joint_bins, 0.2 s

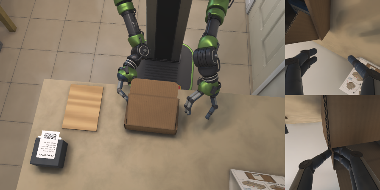R joints -28 -11 75 -109 -60 32, 539 -116 106, 97 24 1, -24 97 -3, 0, tips 0 -9 144, 12 6 145, -12 6 146. L joints -9 -8 104 -33 -64 -44, 577 178 127, 79 -24 -57, -2 91 -41, 78, tips 0 48 145, 12 -47 146, -12 -47 146. Torso joints 781. Base. Camera 947 14 1193, -37 -7 -93, -13 99 -2

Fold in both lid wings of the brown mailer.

128 128 128 128 128 128 0 128 128 128 128 128 128 128 128 128 144 143 122 166 115 91 159 128 128 128 128 128 128 128 128 128 128 128 128 128
